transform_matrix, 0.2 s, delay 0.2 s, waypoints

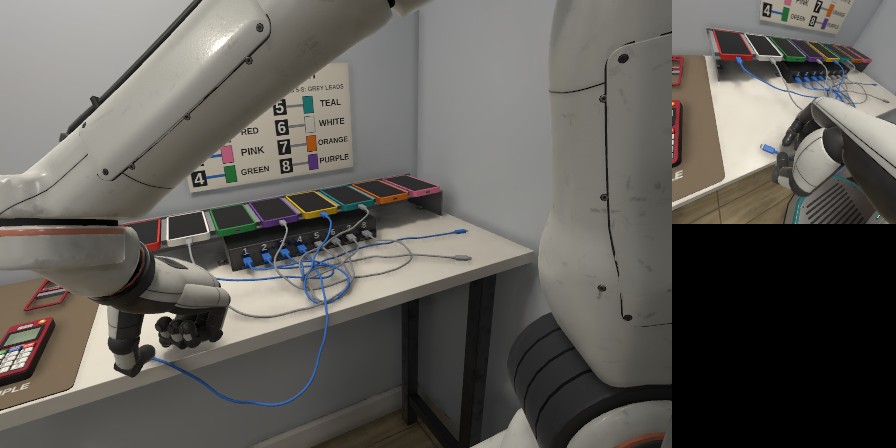R 414 350 13, 18 25 -95, 71 -70 -5, 3, tips 25 49 154, 25 85 157, 9 61 105, -14 57 94, -31 55 84. Base. Camera -71 268 343, 87 -34 -36, -39 -92 -7
matrix: 0.677 0.713 0.181 0.414 0.668 -0.699 0.255 0.350 0.308 -0.051 -0.950 0.013; gripper: 0.003; thumb: 0.025 0.049 0.154; index: 0.025 0.085 0.157; middle: 0.009 0.061 0.105; ring: -0.014 0.057 0.094; little: -0.031 0.055 0.084
base: 0.000 0.000 0.000

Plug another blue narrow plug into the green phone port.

matrix: 0.675 0.715 0.181 0.418 0.670 -0.697 0.256 0.354 0.310 -0.052 -0.949 -0.010; gripper: 0.001; thumb: 0.025 0.051 0.154; index: 0.026 0.083 0.156; middle: 0.009 0.062 0.105; ring: -0.014 0.058 0.093; little: -0.030 0.057 0.084
